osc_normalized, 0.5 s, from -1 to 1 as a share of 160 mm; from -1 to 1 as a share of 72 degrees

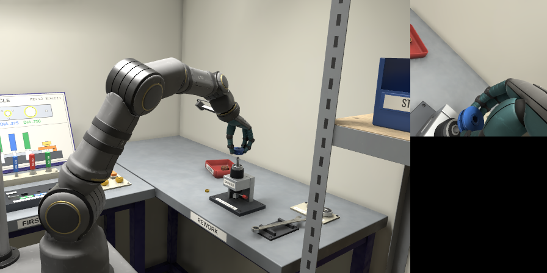R 562 80 173, 0 0 -100, 100 -8 0, 28, tips 12 19 104, 20 59 105, 5 59 105. Base. Camera -156 -685 466, 60 77 -24, 80 -60 4

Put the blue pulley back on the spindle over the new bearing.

[0.004, 0.001, -0.012, 0.000, 0.000, 0.000, 0.68, 0.000, 0.000, 0.000, 0.000, 0.000, 0.000, 0.000, 0.000, 0.000, 0.000, 0.000, 0.000]
